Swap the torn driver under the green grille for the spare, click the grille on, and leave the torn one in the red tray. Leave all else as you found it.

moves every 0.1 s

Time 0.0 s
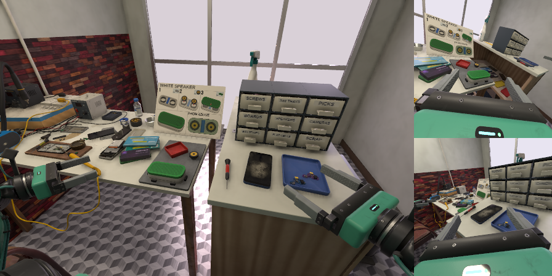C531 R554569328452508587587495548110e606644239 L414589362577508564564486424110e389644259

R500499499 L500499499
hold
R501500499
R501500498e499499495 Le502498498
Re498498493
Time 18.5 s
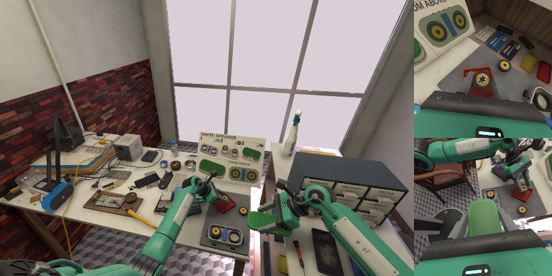C531 R546645354433573515522500598071e616622260 L526685412573565522529500404043e454650313

L501512499
L500514499
L500512499
L500510499
L500507498500500500510
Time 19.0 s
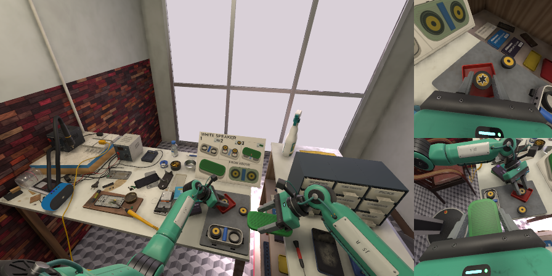C531 R546645354433573515522500598071e616622260 L526692412573565522528500404043e454649313

L500503498
hold
hold
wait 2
L501490498
L505481495e505501498
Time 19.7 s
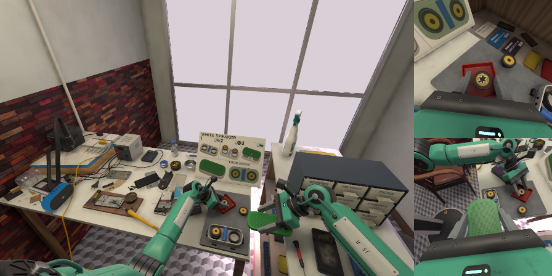C531 R546645354433573515522500598071e616622260 L526692412573565521528499404053e454650313

L519482485e511504491
L532489475e515506486
L535494474e516505485
L530497478e515503488
L521498484e512502492
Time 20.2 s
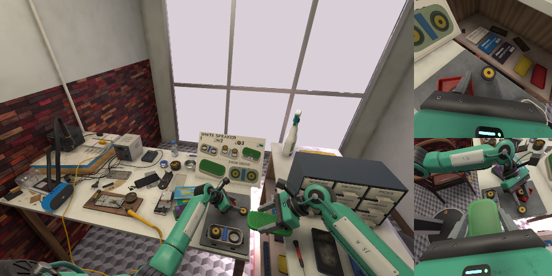C531 R546645354433573515522500598071e616622260 L541686402573565522529500404053e460653305

L512499490
L505499495
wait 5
L499499499
hold
hold
hold
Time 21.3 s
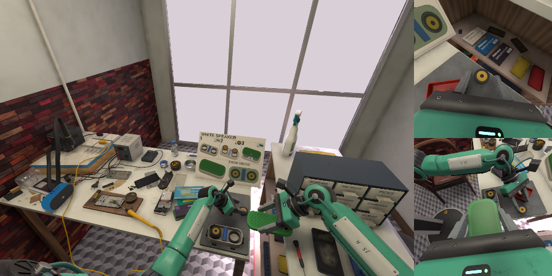C531 R546645354433573515522500598071e616622260 L544686399573565522529500404053e462653303

L505503501501500501500
L511507502
L511510502
L508512502
L504511501
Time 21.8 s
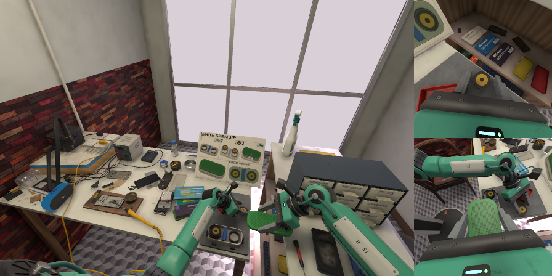C531 R546645354433573515522500598071e616622260 L548690400573565522528501404053e465652305

L501508499
L499504499
hold
hold
L500498499500500500460
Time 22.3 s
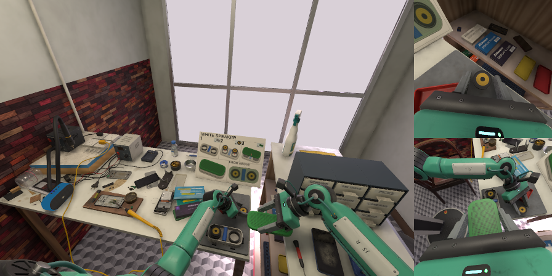C531 R546645354433573515522500598071e616622260 L548694400573565522528501404053e465651306

L500498499500500500460
L500499499500500500460
L499499499500500500490
L499497499500500500490
L500490499500500500490
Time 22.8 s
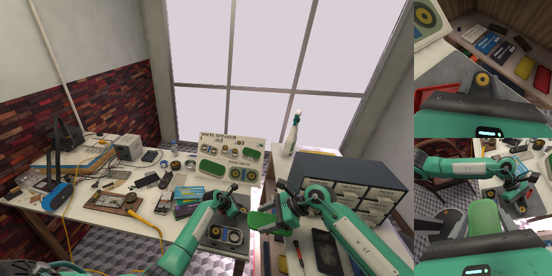C531 R546645354433573515522500598071e616622260 L548693400573565522528501404043e465651306

L500482498
L497471494e500501497
L493466488e497504492
L485477476e489509482
L477493465500501500500e481514471
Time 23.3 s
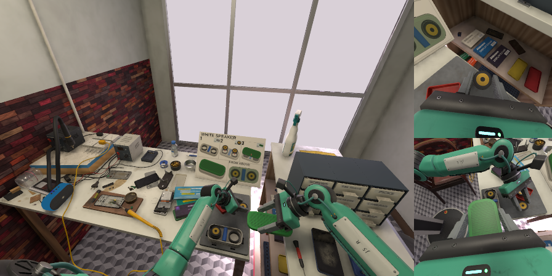C531 R546645354433573515522500598071e616622260 L545681395572566522529501404043e462654300

L474500460e478515466
L474502460e477513465
L475502461e478510465
L476502462e479507465
L479502467e481505470
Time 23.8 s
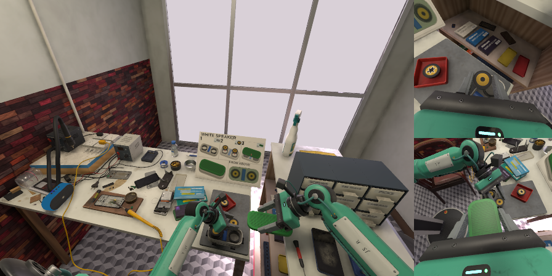C531 R546645354433573515522500598071e616622260 L531682374572565522529501404043e449661280

L483501474e485503477
L488501481
L493501489
L497500495
L499499498
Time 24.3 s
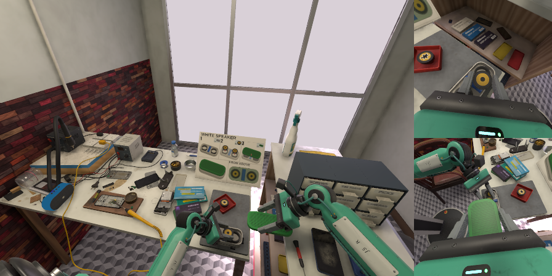C531 R546645354433573515522500598071e616622260 L525682366573565522528501404043e444662272

hold
hold
L507500501
L514501504
L517504505
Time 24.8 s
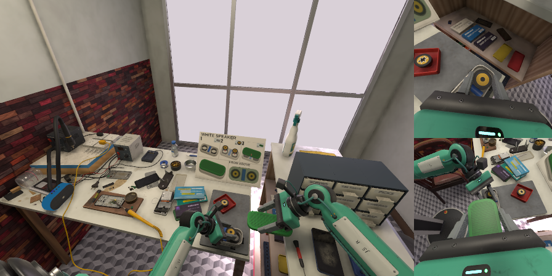C531 R546645354433573515522500598071e616622260 L529683367573565522528500404043e446662273

L516507504
L509509502
L503511500
L500510499e504500499
L499508499
